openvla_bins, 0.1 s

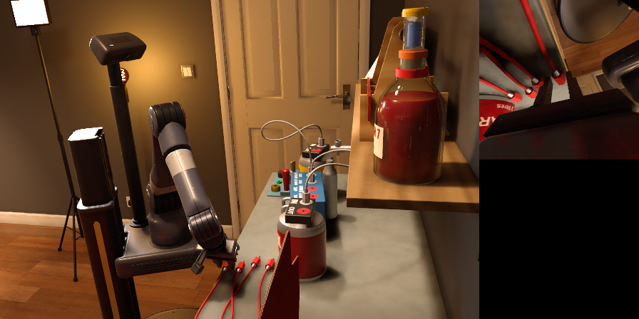R -41 309 1264, 22 62 75, -95 -4 31, 30. Base. Camera 733, -8 -94 -34

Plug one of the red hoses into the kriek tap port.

128 128 129 128 128 128 69 128 128 128
